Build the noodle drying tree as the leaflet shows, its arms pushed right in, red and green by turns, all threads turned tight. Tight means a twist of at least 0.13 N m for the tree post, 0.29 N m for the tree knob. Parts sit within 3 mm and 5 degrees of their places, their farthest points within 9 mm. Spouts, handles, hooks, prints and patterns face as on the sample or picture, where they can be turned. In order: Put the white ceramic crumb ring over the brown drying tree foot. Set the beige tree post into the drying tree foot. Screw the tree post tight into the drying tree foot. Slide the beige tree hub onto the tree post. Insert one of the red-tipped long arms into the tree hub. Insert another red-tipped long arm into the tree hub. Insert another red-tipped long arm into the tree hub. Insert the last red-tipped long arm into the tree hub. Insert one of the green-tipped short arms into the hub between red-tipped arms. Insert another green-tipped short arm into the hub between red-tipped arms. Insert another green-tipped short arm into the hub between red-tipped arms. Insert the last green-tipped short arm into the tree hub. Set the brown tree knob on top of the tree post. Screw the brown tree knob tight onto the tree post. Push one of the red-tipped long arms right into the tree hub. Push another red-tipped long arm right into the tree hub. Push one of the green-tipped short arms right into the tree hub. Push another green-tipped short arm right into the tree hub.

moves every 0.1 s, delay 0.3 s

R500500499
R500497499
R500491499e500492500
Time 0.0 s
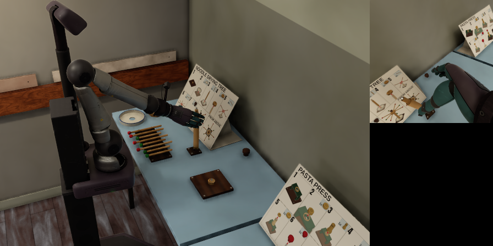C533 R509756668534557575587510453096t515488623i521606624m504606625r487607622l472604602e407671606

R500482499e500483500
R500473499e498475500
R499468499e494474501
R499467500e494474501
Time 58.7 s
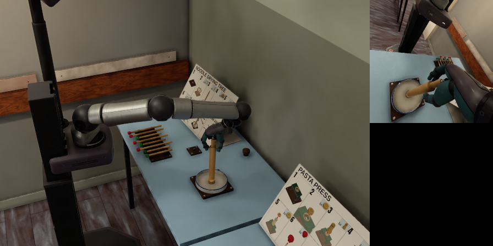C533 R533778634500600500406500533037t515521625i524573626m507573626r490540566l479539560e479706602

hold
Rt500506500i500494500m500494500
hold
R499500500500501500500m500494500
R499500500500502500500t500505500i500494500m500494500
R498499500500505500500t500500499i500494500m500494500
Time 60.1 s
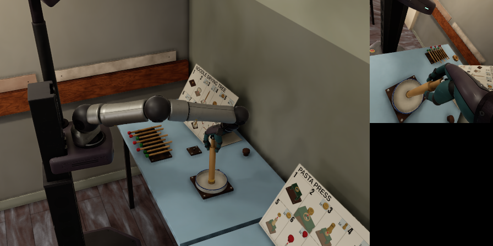C533 R533779634501600499427501569021t515528624i524564625m506564625r490540564l479539557e474703594

R498499501501569500500r500500497l500500498
R498499501501570499500
R498499501500570499500r500501497l500500498
R498499501500565499500
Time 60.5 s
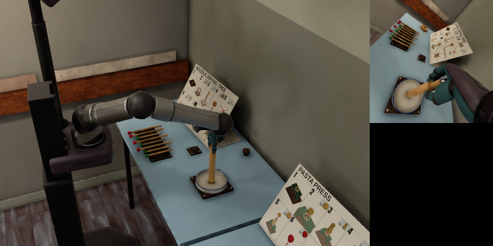C533 R533779634500600499499501600021t515528624i524564626m506564625r490540561l479540555e461690582

R498499501500557500500
R498499501500549500500t504523493r499501499l500501499
R498499501499543500500
R498499501499538499500
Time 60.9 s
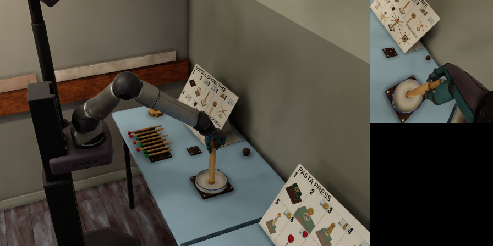C533 R533779634499600500578500563021t514528624i524564626m506564625r490541557l479540552e449669595

R498499501499534499500r500501499l500501499e496488580
R498499501499532499500
R498499501499531500500
R498499501499531500500e494509587
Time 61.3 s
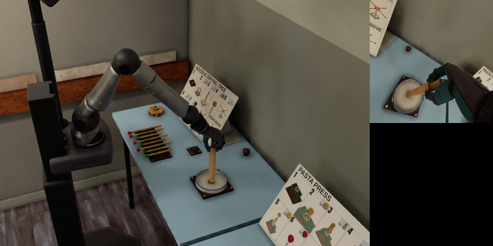C533 R533779634499600501599500517021t515528624i524564626m506564625r490542557l479541552e448661621

R499499501499533500500e493517586
R499499501499535500500
R499499501499537500500e491531579
R499499501499545501500
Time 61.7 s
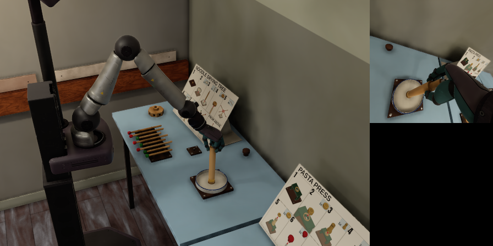C533 R533779634500600501598500480021t515528624i524564626m506564625r490542556l478542551e446663648

R499498501499555501500
R500498501499564500500
R500498502498568500500
R500498501499569500500
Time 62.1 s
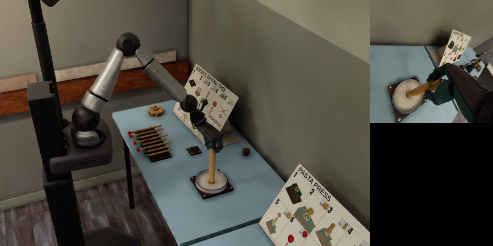C533 R533779633500600502578501437021t515528624i524564626m506564625r490542556l478542551e444675675

R500498501499569501500
R499498500500569501500
R499498500500569501500
R499498500500569501500
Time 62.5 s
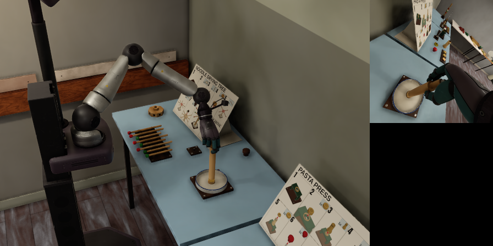C533 R533779634501600501520501402021t515528625i524564626m506564626r490542556l478542551e447692688

R499498500500567501500
R499498500501550501500
R499498499501528501500
hold
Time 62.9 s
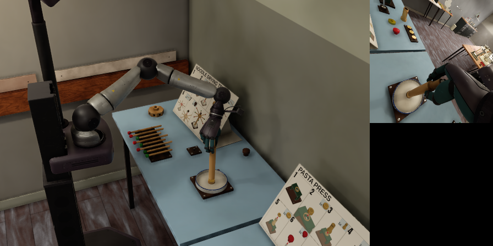C533 R533779634501600500434500425021t515528625i524565626m506564626r490542556l478542551e467708677

hold
hold
hold
hold
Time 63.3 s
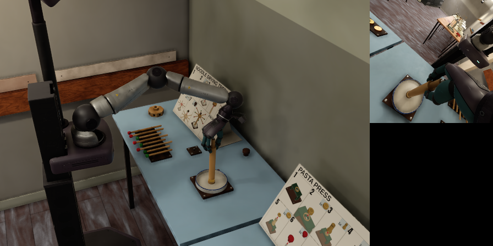C533 R533779634500600500413500451021t516528625i524565626m506564626r490542556l478542551e472710671

hold
R499497498
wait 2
R499498499t501514497i499493498m500493498
R499498499500498500500t500502500i500499500m500499500
R499499499500490500500t500498500i500502500m500502500
R500499499500479500500t500497500i500504500m500504500
R500499499500462500500t500493499i500508499m500508499r500499501l500499501
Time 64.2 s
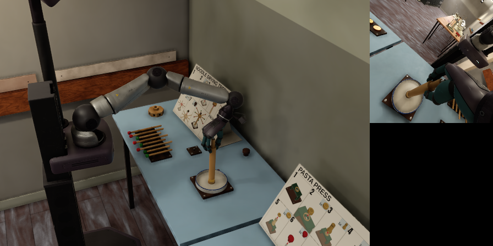C533 R533779634500600500413500451022t515527625i524565626m507564626r490542556l478542551e472710671

R499499500500447500500t500493499m500509499r500497503l501497503e464485539
R499499500500436500500t500496500i500504500m500505500r500498506l501498505
R498499500499432500500t499500500m500501500
R499499499499431499500t500502500
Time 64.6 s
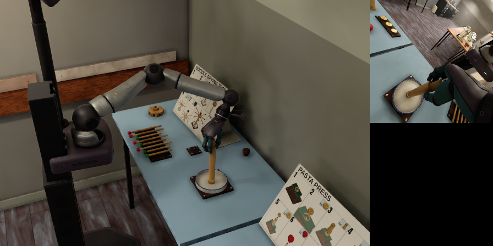C533 R533779634500600500430500428032t515523625i524570625m506570626r490542557l478541551e468708675

R499500499499431499500r500500502l500500502
R499500499500431499500r500500502
R498500499499431500500r500500502l500500502
R498500499500435500500r500500502
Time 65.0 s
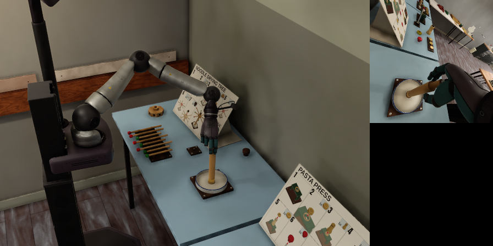C533 R533779634500600501511501401037t515521624i524573626m506573625r490540562l479539556e449694688

R498500499500439499500r500500502l500500502
R499499500500447499500r500500502
R500498500500456498500
R500497500500464498500
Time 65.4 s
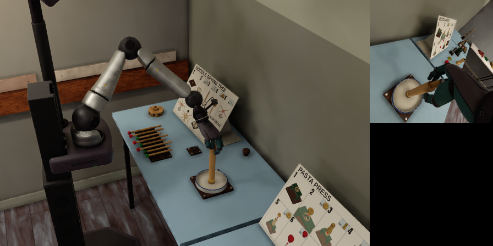C533 R533779634498600500572501431036t515521624i524573626m506573625r490540564l478539558e444679679

R500498500501468499500
R500498500501469499500e506487421
R500498499501470500500
R500498499501470499500
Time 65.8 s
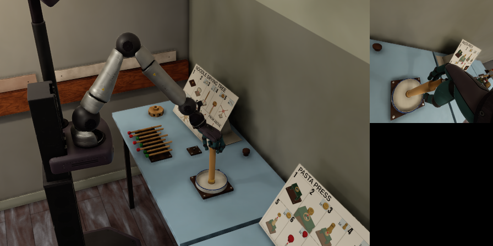C533 R533779634499600499598501480036t515521624i524573626m506573625r490540566l478539559e446662646

R500498499501470500500e503506420
R500498499501469500500e502511425
R500498499501464500500e502519425
R499498500502454500500e504530420
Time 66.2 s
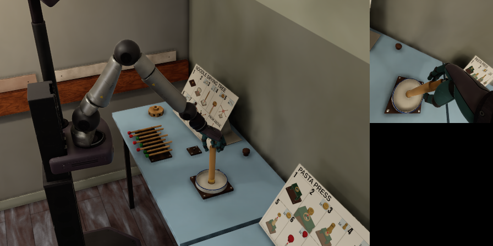C533 R533779634499600499599501516036t515521624i524573626m506573625r490540566l478539559e448661620

R500498500502444500500
R500497499502437500500
R500498498502433500500e523553451
R499499498502431500500
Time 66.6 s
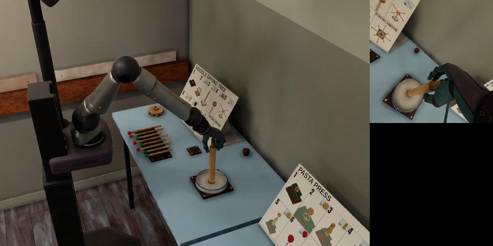C533 R533779634499600498584502554036t515521624i524573626m506573625r490540566l478539559e449666602

R499500499501431500500
R499500500501431501500
R498500500500431501500
R498500500500431501500
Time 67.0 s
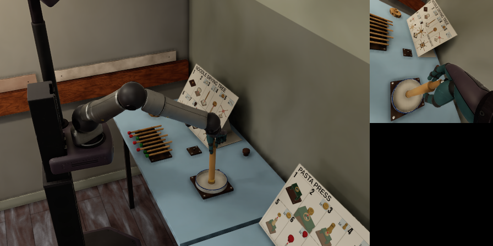C533 R533778634501600499511500599036t515521624i524573626m506573625r490540566l478539559e458687582

R498500500500439501500
R498500500499460502500
R497500500499481502500
hold
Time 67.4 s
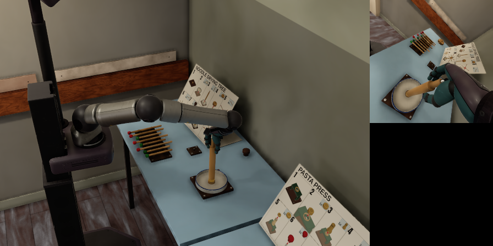C533 R533778634502600501437500578036t515521624i524573626m506573625r490540566l478539559e472701590

hold
hold
hold
hold
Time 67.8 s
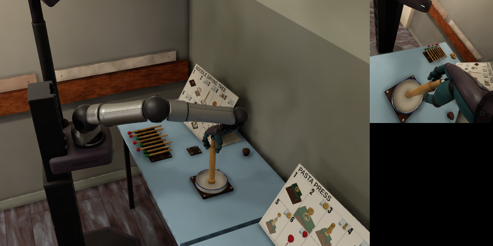C533 R533778633500600500425500566036t515521624i524573626m506573625r490540566l478539559e475703594

R499500501
R499501502
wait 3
R499499500500501499500t500503500i500495500m500496500
Rt500505500i500494500m500495500
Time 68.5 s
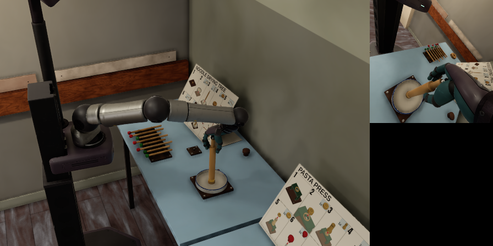C533 R533779634500600500425500566036t515521624i524573626m506573625r490540566l478539559e475703595

R499498499500502499500i500494500m500495500
R499499499500503500500t500504500i500493500m500495500
R499499500500508500500t500504500i500494500m500495500
R499499500500515500500t500499500m500495500
R499499500500529500500i499499499m500494500
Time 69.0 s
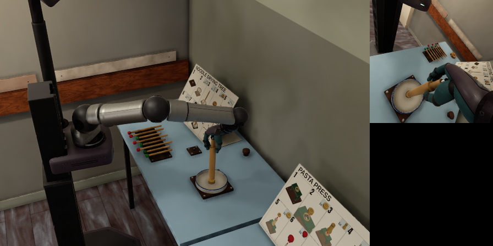C533 R533779634500600500426500567028t515525624i524567626m506568625r490540566l478539559e475703594

R499499500500542500500t501508498i499494498m500497498r500500499
R499499499500552500500t502518495i498491497m499494497r500500497l501501498
R499499499501555500500t502525492i498487496m499492495
R499499499501556499500t502523493r500500497l501501497
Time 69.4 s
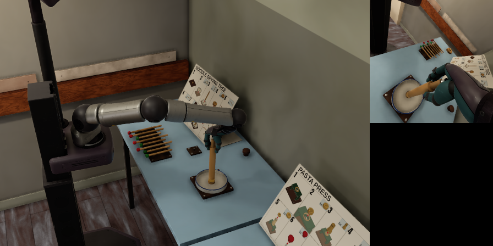C533 R533779634500600500438500578024t515524625i524564626m507564626r490540566l478539559e473701591

R499498500501553499500t503521494m500491496r500500497
R498498500500538499500t503521494l500500498
R499499500500520500500r500500497l500500498
R499499500
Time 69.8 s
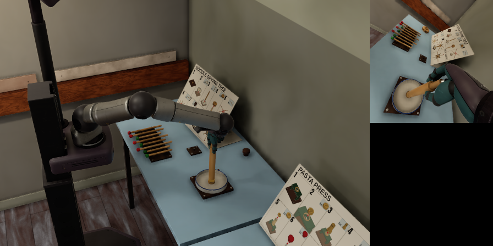C533 R533779634500600500502500600021t514527624i524563625m506563625r490540563l479540557e459687582

Rt503518495i498489497m500492497r500501497l500501498
Rt503515497i498491498m500494498r500501497l500501498
R498499500500500499500t503515496l500501498
Rr500501498l500501498
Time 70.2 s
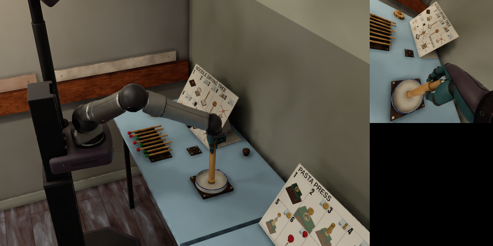C533 R533779634500600500527500596021t514527624i524563626m506563625r490540560l479540555e456684583

Rl500501498
R499499500
R499499500500512500500r499501499
R499499501500534500500
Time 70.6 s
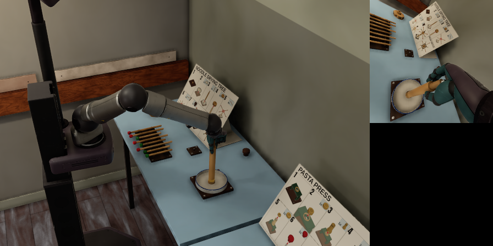C533 R533779634500600500528500596022t514527624i524564626m506564625r490541557l478542552e456683582

R499499501500554500500
R498500501500565500500
R498499500500557500500t503517495i498489497m499492497r500501500
R499498500500536499500t505520494i498489496m499491496
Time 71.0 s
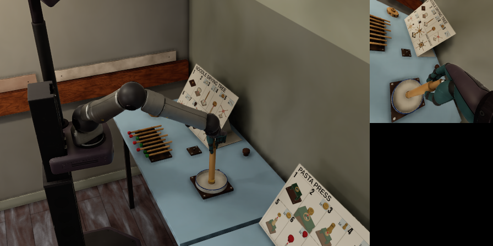C533 R533779634500600500540500592022t515527624i524564626m506564625r490542556l478542551e454681583

Rt507522494i498488496m499490496
R499499499
Rt509522493i498489496
hold
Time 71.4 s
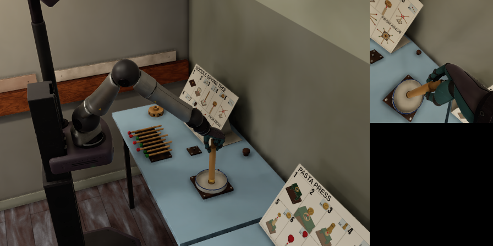C533 R533779634500600500588500547021t511527624i524562626m506564625r490543556l478542551e449666600

hold
hold
R499498499
hold
